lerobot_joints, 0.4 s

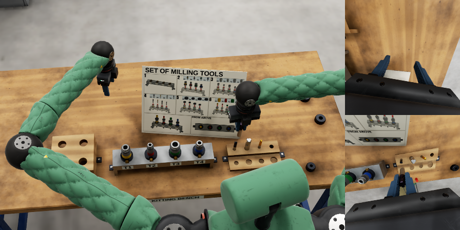R joints 107 37 -95 130 -76 85 86, 536 -35 1002, 0 -1 -100, 10 -99 1, 15. L joints 110 62 -111 95 -81 85 108, 803 477 952, 0 0 -100, 97 -23 0, 65. Torso joints 567. Base. Camera -387 272 2426, 57 -3 -82, -5 -100 0
{"right_j1.pos": 107.2, "right_j2.pos": 36.6, "right_j3.pos": -95.2, "right_j4.pos": 129.9, "right_j5.pos": -76.4, "right_j6.pos": 85.5, "right_j7.pos": 86.2, "right_grip.pos": 14, "left_j1.pos": 109.6, "left_j2.pos": 61.6, "left_j3.pos": -111.0, "left_j4.pos": 94.7, "left_j5.pos": -81.4, "left_j6.pos": 85.1, "left_j7.pos": 107.7, "left_grip.pos": 59, "t1.pos": 566.9, "forward.pos": 0.0, "left.pos": 0.0, "turn_left.pos": 0.0}

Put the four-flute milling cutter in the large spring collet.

{"right_j1.pos": 107.8, "right_j2.pos": 24.7, "right_j3.pos": -93.1, "right_j4.pos": 124.2, "right_j5.pos": -74.5, "right_j6.pos": 84.7, "right_j7.pos": 92.5, "right_grip.pos": 0, "left_j1.pos": 109.7, "left_j2.pos": 61.6, "left_j3.pos": -111.0, "left_j4.pos": 94.8, "left_j5.pos": -81.4, "left_j6.pos": 85.1, "left_j7.pos": 107.8, "left_grip.pos": 59, "t1.pos": 565.5, "forward.pos": 0.0, "left.pos": 0.0, "turn_left.pos": 0.0}
